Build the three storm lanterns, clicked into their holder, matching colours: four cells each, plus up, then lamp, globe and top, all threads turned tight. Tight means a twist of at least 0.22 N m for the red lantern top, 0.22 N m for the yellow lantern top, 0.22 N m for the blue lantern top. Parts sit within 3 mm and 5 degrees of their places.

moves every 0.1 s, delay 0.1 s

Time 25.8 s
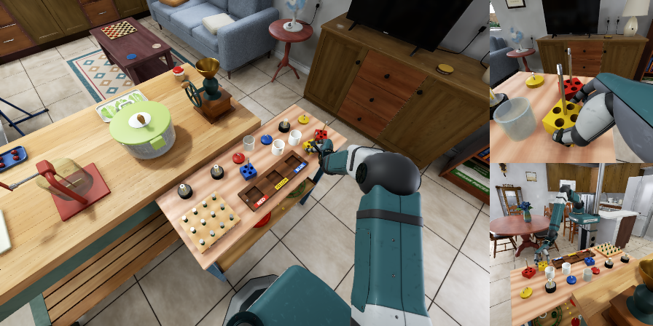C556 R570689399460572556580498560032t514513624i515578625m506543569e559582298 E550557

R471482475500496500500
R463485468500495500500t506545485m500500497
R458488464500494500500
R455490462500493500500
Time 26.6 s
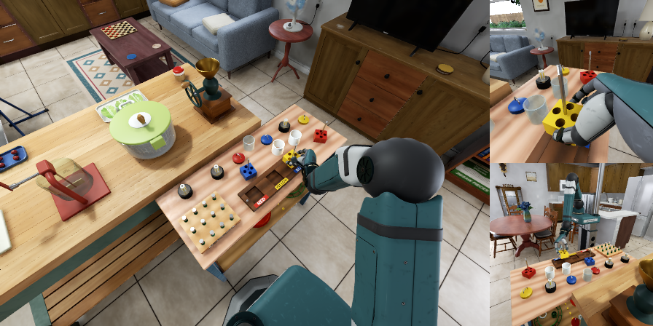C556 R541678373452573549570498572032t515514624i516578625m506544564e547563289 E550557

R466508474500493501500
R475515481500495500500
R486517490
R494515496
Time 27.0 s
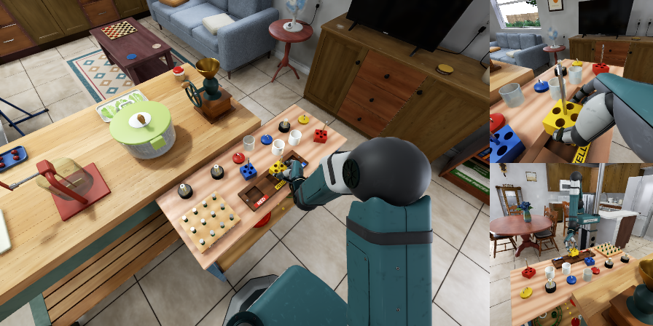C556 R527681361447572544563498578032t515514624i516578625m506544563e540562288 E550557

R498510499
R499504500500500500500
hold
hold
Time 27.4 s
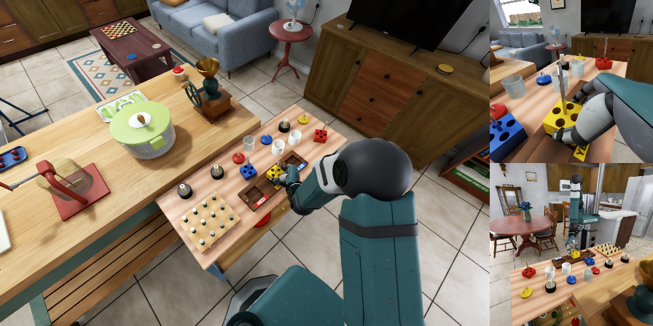C556 R525686360447572544562498579032t515514624i516578625m506544563e539565291 E550557

hold
R501501500499502502500
R502501500499503504500
R502501499499504505500
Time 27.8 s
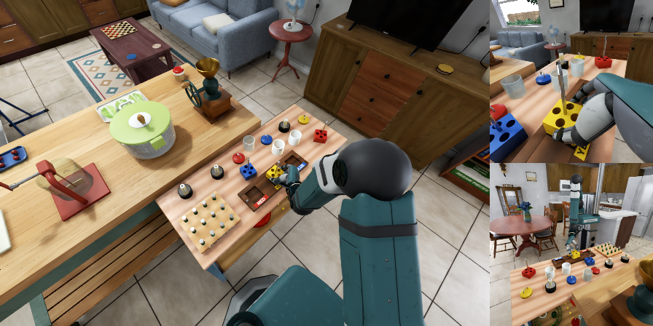C556 R526686360446572544563500578032t515514624i516578625m506544563e539566291 E550557

R502501499499504505500
hold
hold
R500500500
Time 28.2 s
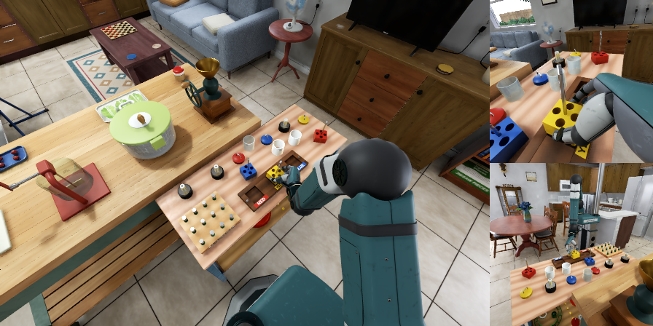C556 R526687360444569546566504575032t515514624i516578625m506544563e539566291 E550557

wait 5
R501501500
R501503500
R500505500
R500506499
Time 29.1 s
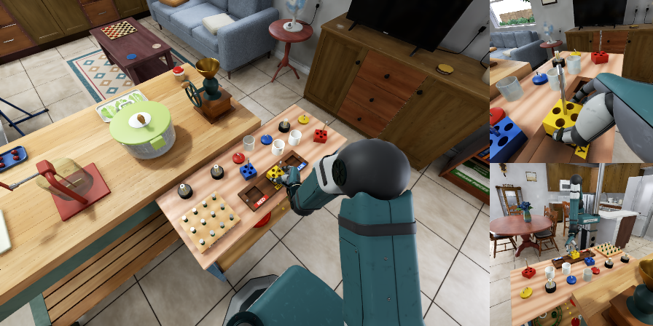C556 R526687360444569546566504575032t515514624i516578625m506544563e540567292 E550557

R500504499
hold
hold
hold
hold
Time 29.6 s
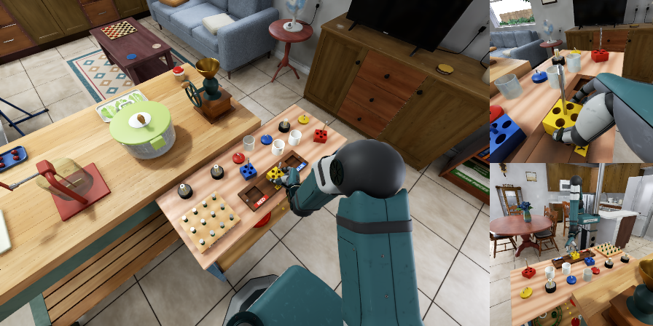C556 R526689360444569546566504575032t515514624i516578625m506544563e539568293 E550557

R499502500t507550481i507450477m500501499
R499505500499500500500t507551480i507449476
R499507500i508449476
R499508500
R499511499
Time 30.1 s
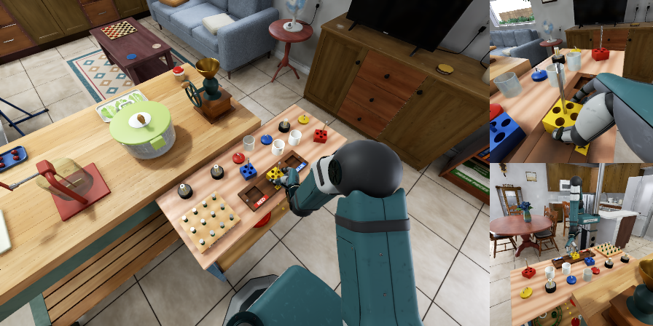C556 R526691360444569545566505575032t516514624i515578625m506545562e539569293 E550557

R500514499
R499517500t504551479
R499519500
R498515499
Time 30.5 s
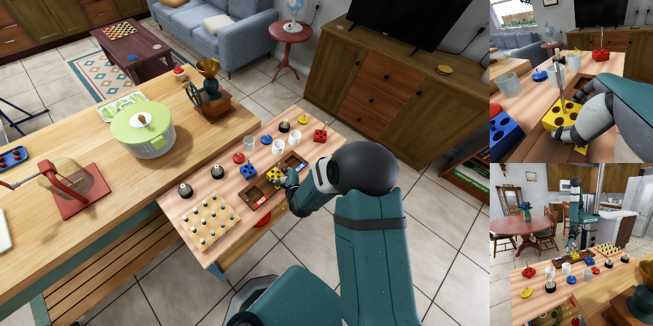C556 R526691361444569546566502575032t518514624i515578625m506545562e540571296 E550557

R498511499
R498506499
R498503499
R498502499
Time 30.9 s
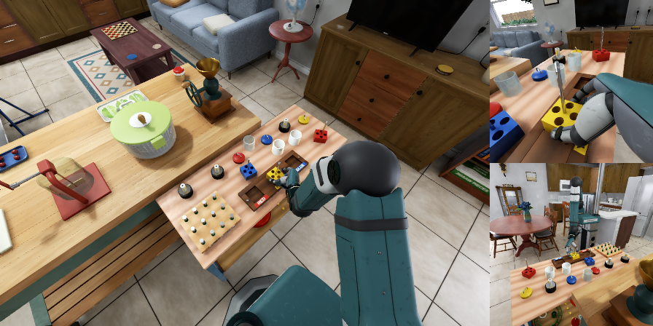C556 R526691360445570545565503576032t518514624i515578624m506545562e540570294 E550557

hold
R500503500
hold
Rt503539488i506458486
R500502500t501514498i502485498
R500500500t500499500i500501500
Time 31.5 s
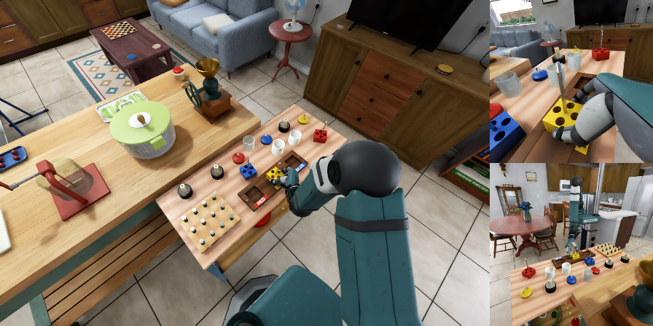C556 R526691360444569545566504575032t517515624i514579624m506545562e539570294 E550557

Rt500498500i500504500
Rt501496499i500505500
Rt500492500i500509501m500499505
Rt499494500i500506501
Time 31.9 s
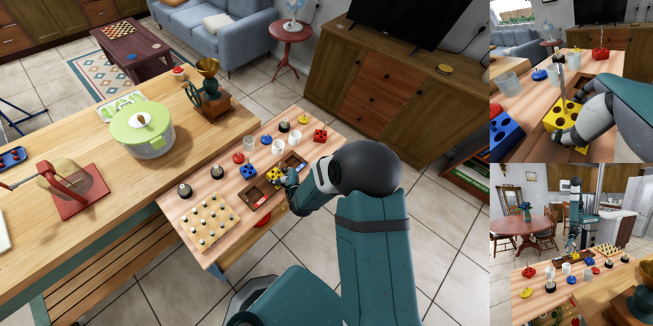C556 R526691360444569545566505575038t516511624i515582624m506545562e539569293 E550557

R500496500t498498500i500499500m500499510
R500492499t499502500m500500508
R500490499m500500507
R500490500t500507500i500494500m500500503
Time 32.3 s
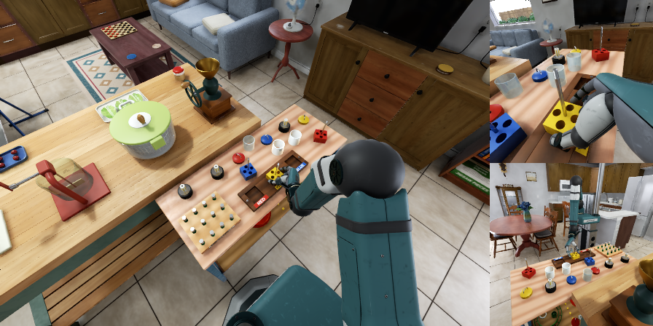C556 R526689360444570545566505575043t515506624i515585625m506544572e539568292 E550557

Rt500512500m500500501
Rt500505500i500494500
Rt500503500i500495500
Rt500502500i500495500
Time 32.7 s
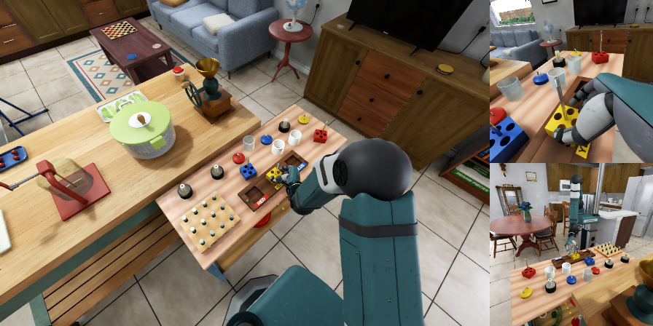C556 R526687360444570545566505575031t515516624i515579625m506544575e539566291 E550557

Rt500503500
Rt500499500i500499500m500500499
Rt500510499i501490499m500500498
R500501500t500502500i500500501m500500499
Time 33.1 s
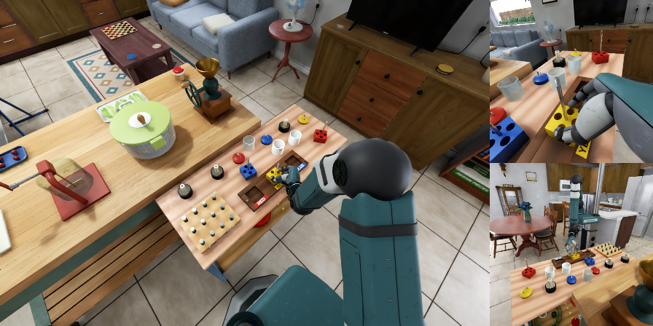C556 R526687360444569545566505575027t515517624i515575625m506544574e539566291 E550557

R500503500t501510499i501491499m500500499
R499506499t500497500i500502500m500500501
R499509499t500496501i500503500
R499511499i499504500
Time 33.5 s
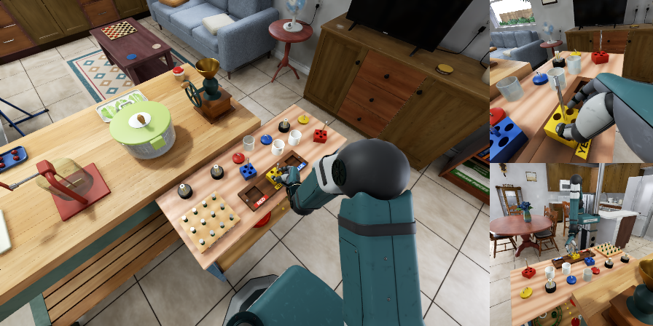C556 R526687360444569546566504575020t516522624i516572625m506544574e539567292 E550557

R498514499i498505501
R498517499t498495501
R497519498t497493501i497506501
R496521499t496493500i496508501
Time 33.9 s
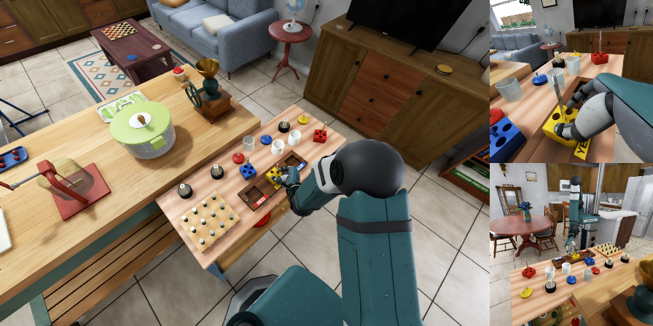C556 R526688361444568547566502575020t518522624i518570625m506544574e539569294 E550557

Rt495493500i496509501
Ri495511501
Rt494492501i495512502
Rt493492501i494513502
Rt492491501
R496517499t492490500i493514501
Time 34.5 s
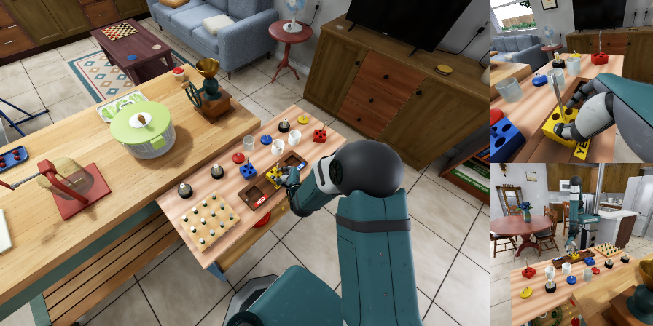C556 R526688362444568548566502575020t518522624i518570625m506544574e539569295 E550557

R496513499t491489500i492515501
R496507498t491489500i492516501
R496502498t491489500i491517501
R496498498t491488500i494510500
